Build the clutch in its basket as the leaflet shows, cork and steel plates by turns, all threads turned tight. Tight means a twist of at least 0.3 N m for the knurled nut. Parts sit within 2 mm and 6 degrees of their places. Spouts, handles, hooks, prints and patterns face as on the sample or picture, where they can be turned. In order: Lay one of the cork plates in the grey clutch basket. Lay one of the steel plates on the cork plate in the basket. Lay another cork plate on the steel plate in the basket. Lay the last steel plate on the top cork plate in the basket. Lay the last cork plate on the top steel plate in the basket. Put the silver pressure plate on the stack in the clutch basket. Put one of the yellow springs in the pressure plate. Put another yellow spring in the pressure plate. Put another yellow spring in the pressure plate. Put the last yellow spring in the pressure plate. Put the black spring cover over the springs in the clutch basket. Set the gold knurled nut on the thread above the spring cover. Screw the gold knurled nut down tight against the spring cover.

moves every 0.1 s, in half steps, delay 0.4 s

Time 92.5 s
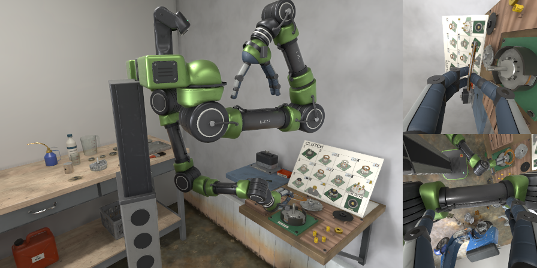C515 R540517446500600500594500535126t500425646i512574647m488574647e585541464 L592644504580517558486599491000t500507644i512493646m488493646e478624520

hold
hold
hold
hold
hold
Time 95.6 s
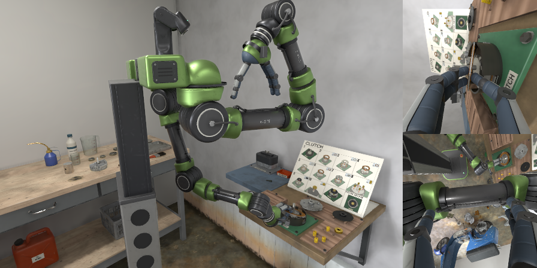C515 R540517446500600500594500535126t500425646i512574647m488574647e585541464 L592663505577526558479597484004t500511645i512490646m488490647e479624520

L500498502488500517500t500501501
L498500500488500515500
L494500497488500515500
L491502495491500511500
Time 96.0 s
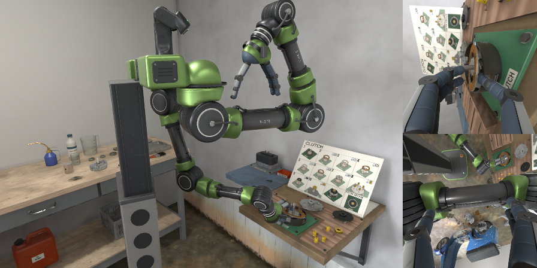C515 R540517446500600500594500535126t500425646i512574647m488574647e585541464 L593663505574537556470593478023t500521645i512481647m488481647e481623520

L487504492493500509500
L483504492495500505500
L481504490
L481506490
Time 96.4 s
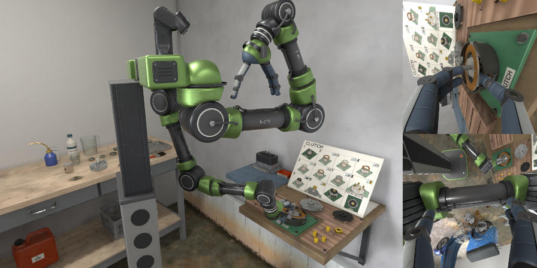C515 R540517446500600500594500535126t500425646i512574647m488574647e585541464 L592663505570547553462588472025t500522646i512480647m488480647e483623520

L481506488
L477502487
L474494483
L470482480t500499500
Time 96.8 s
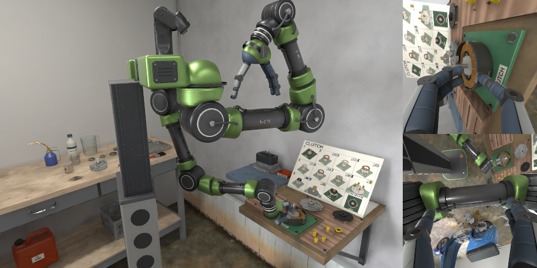C515 R540517446500600500594500535126t500425646i512574647m488574647e585541464 L590664503569551552459586470025t500522646i512480647m488480647e482623520

L470474480
L477478487
hold
L494494499
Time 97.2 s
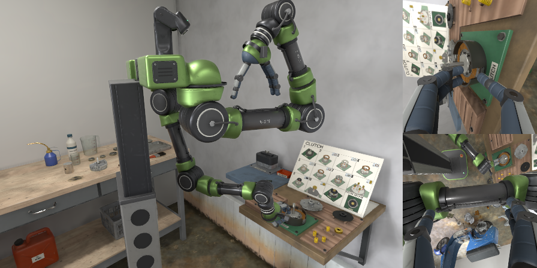C515 R540517446500600500594500535126t500425646i512574647m488574647e585541464 L587665501569551552459586470025t500522646i512480647m488480647e480623520

hold
hold
hold
hold
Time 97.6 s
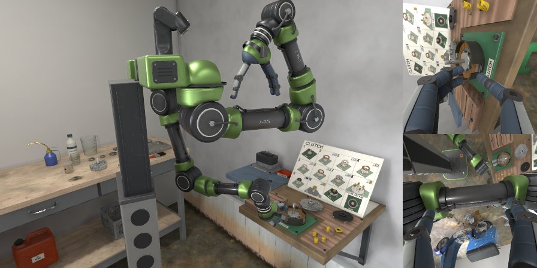C515 R540517446500600500594500535126t500425646i512574647m488574647e585541464 L583661498569551552459586470024t500521646i512480647m488480647e479624520

L494500499 B501500500
L490500499 B503499500
L486500500 B505498500
L484500500 B506498500
L482498500 B508497500
L476498499 B509497500
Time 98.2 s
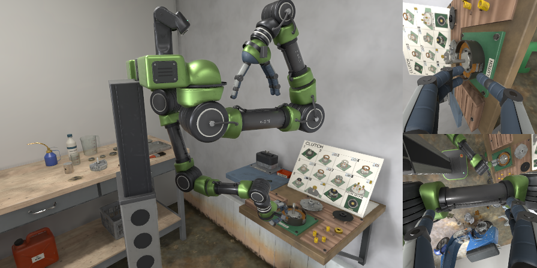C515 R540517446500600500594500535126t500425646i512574647m488574647e585541464 L583661498569551552459586470024t500521646i512480647m488480647e479624520

L472498499 B511496501
L468500498 B511496501
L466498500 B513496500
L464498500 B513496500
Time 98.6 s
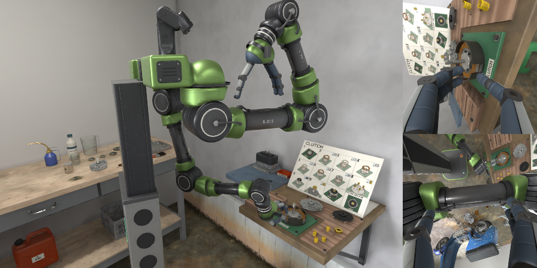C515 R543517446500600500594500535126t500425646i512574647m488574647e589541464 L584661498569551552459586470024t500521646i512480647m488480647e480625521

L460498499 B515495500
L458500499 B515494500
L458500497 B516494500
L456500499 B516495500
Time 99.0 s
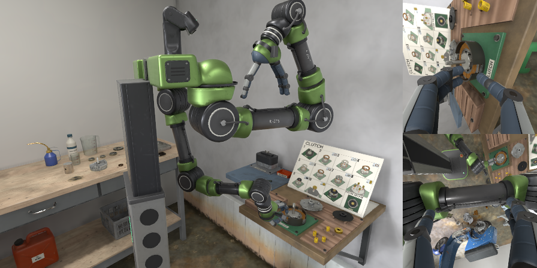C515 R548517446500600500594500535126t500425646i512574647m488574647e592541464 L584661498569551552459586470024t500521646i512480647m488480647e481625523

L456498499 B516495501
L454498501 B516494501
L454498501 B516494500
L454500499 B516495500
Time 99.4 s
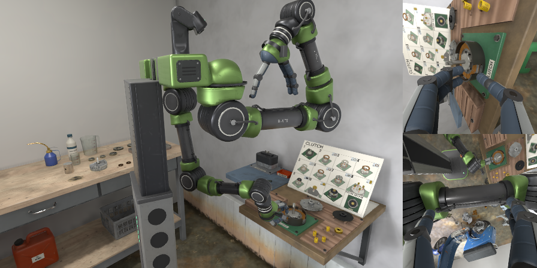C515 R556517447500600500594500535126t500425646i512574647m488574647e601541464 L584661498569551552459586470024t500521646i512480647m488480647e484626526

L458500497 B516495500
L458500499 B516494500
L460498499 B515495500
L462498499 B513496501
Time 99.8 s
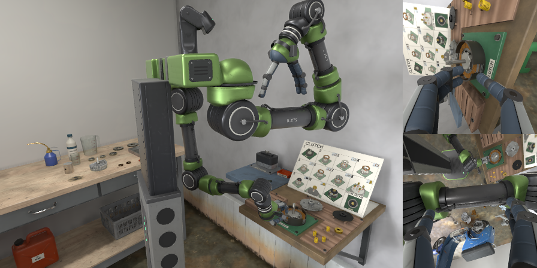C515 R563517447500600500594500535126t500425646i512574647m488574647e608541465 L584661498569551552459586470024t500521646i512480647m488480647e486627529

L464498500 B512496501
L464498500 B512496500
L468500498 B511496500
L474500499 B509497500
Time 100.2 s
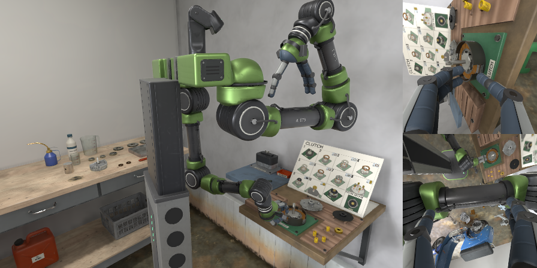C515 R570517447500600500594500535126t500425646i512574647m488574647e614541465 L584661499569551552459586470024t500521646i512480647m488480647e489627532

L478500499 B507497500
L480498500 B506498500
L482498500 B505498500
hold
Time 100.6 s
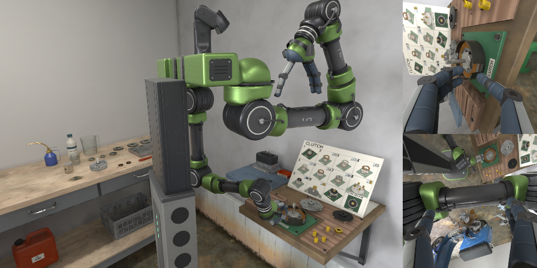C515 R574517448500600500594500535126t500425646i512574647m488574647e618541466 L584661499569551552459586470024t500521646i512480647m488480647e491627534

L492500501 B502499500
hold
hold
hold
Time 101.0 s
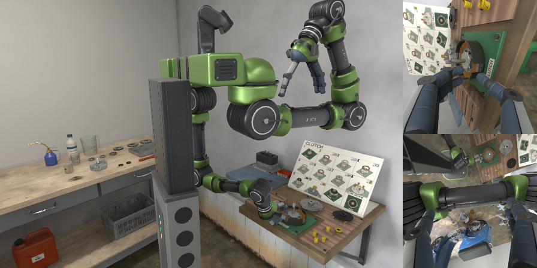C515 R576517448500600500594500535126t500425646i512574647m488574647e621541465 L583661499569551552459586470024t500521646i512480647m488480647e492627536

hold
L496488500500508502500t500503500i500497500m500497500
L496476500498516504500
L494458499497528508500
L492444499495538511500
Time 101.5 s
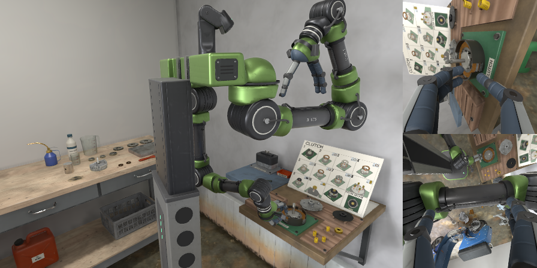C515 R577517448500600500594500535126t500425646i512574647m488574647e622541466 L583661499569551552459586469024t500521646i512480647m488480647e492627536

L492436499494546513500
L496436500494548513500
L502444504496548514500
L507450507500548514500
